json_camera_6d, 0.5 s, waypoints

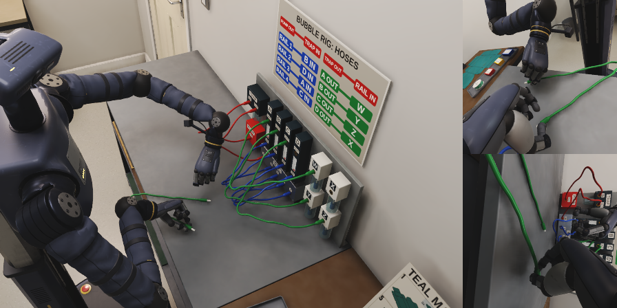R -148 238 1347, 66 70 26, 42 -64 65, 0, tips 18 38 124, 16 57 125, 7 45 63, -11 43 56, -22 42 51. L -110 91 1425, -15 67 73, 25 -68 68, 11, tips 17 -28 107, 18 -66 108, 7 -43 74, -10 -40 66, -22 -39 60. Base. Camera 1157, 0 -71 -71
{"right": {"position": [-0.148, 0.238, 1.347], "rotation": [-0.621, 0.318, 0.717, 0.417, -0.640, 0.645], "gripper": 0.000, "thumb": [0.018, 0.038, 0.124], "index": [0.016, 0.057, 0.125], "middle": [0.007, 0.045, 0.063], "ring": [-0.011, 0.043, 0.056], "little": [-0.022, 0.042, 0.051]}, "left": {"position": [-0.110, 0.091, 1.425], "rotation": [-0.956, -0.286, 0.067, 0.253, -0.685, 0.683], "gripper": 0.011, "thumb": [0.017, -0.028, 0.107], "index": [0.018, -0.066, 0.108], "middle": [0.007, -0.043, 0.074], "ring": [-0.010, -0.040, 0.066], "little": [-0.022, -0.039, 0.060]}, "base": [0.000, 0.000, 0.000]}

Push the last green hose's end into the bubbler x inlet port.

{"right": {"position": [-0.149, 0.238, 1.348], "rotation": [-0.621, 0.318, 0.716, 0.417, -0.640, 0.645], "gripper": 0.000, "thumb": [0.019, 0.064, 0.113], "index": [0.021, 0.030, 0.112], "middle": [0.007, 0.045, 0.062], "ring": [-0.010, 0.043, 0.056], "little": [-0.021, 0.041, 0.051]}, "left": {"position": [-0.078, 0.132, 1.431], "rotation": [-0.983, -0.185, 0.021, 0.146, -0.700, 0.699], "gripper": 0.012, "thumb": [0.017, -0.028, 0.107], "index": [0.018, -0.065, 0.108], "middle": [0.007, -0.043, 0.074], "ring": [-0.010, -0.040, 0.065], "little": [-0.021, -0.039, 0.060]}, "base": [0.000, 0.000, 0.000]}
